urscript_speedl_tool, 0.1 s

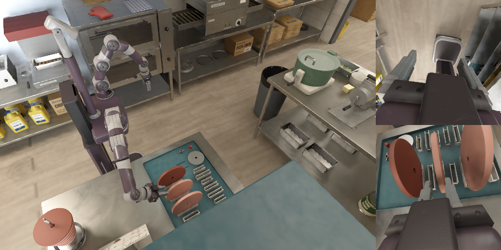R -139 1221 579, 65 65 40, 50 3 -86, 30. L -342 1169 1483, 0 100 0, 45 0 -89, 94. Base. Camera 1398, 0 75 67, 100 0 0

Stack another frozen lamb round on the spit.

speedl(in_tool([0.001, 0.009, 0.025, 0.00, 0.00, 0.00]), a=5) # right
rq_move(173) # right
speedl(in_tool([0.000, 0.000, 0.000, 0.00, 0.00, 0.00]), a=5) # left
rq_move(0) # left
set_base([0.000, 0.000, 0.00])
